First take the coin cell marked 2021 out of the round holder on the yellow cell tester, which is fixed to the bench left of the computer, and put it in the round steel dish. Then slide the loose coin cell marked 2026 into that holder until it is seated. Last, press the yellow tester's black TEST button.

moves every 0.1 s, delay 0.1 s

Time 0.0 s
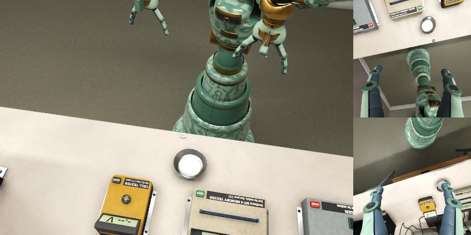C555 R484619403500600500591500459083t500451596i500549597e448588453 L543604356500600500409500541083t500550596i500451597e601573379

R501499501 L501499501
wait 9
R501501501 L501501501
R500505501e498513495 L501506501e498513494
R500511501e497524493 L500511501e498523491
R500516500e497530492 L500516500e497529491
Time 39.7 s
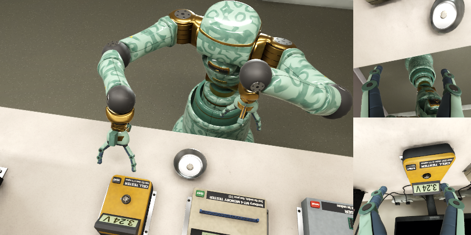C555 R465666334487580441597499476083t500453597i500550597e455654417 L543656356500600500409500541083t500550596i500451597e598642363

R507482527e490492515
R506486522e493492512
R505491516
R503494510
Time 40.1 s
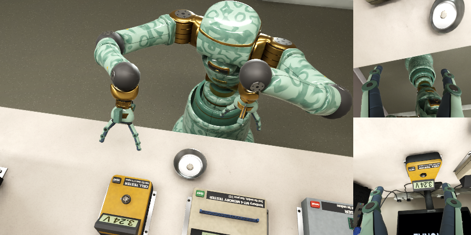C555 R467660344487580441597499476083t500451596i500550597e451651423 L543656356500600500409500541083t500550596i500451597e598642363

hold
hold
hold
hold
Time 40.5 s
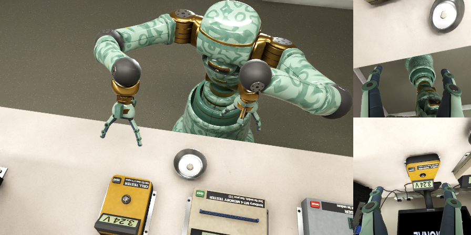C555 R467660344487580441597499476083t500450596i500550597e451651423 L543656356500600500409500541083t500550596i500451597e598642363

hold
hold
hold
hold
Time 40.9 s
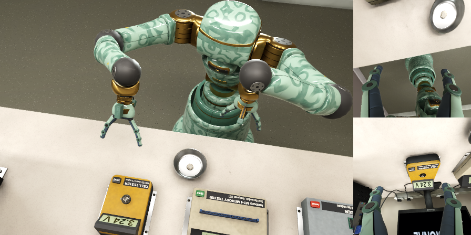C555 R467660344487580441597499476083t500450596i500550597e451651423 L543656356500600500409500541083t500550596i500451597e598642363

hold
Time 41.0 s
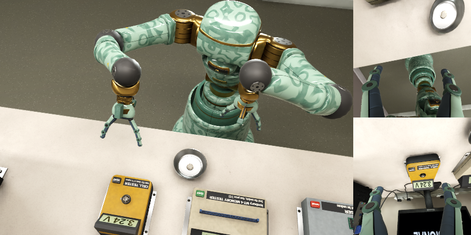C555 R467660344487580441597499476083t500450596i500550597e451651423 L543656356500600500409500541083t500550596i500451597e598642363

hold
hold
hold
hold
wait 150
done
